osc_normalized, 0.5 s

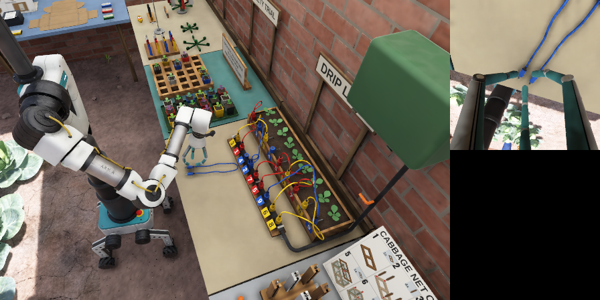R 449 -44 59, -23 1 -97, -6 -100 0, 34, tips 0 -23 199, 20 12 200, -20 12 199. Base. Camera 476 -849 1156, 10 61 -79, 98 -18 -1

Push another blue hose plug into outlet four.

[-0.003, 0.001, -0.032, 0.000, 0.000, 0.000, 0.60, 0.000, 0.000, 0.000, 0.000, 0.000, 0.000, 0.000, 0.000, 0.000, 0.000, 0.000, 0.000]
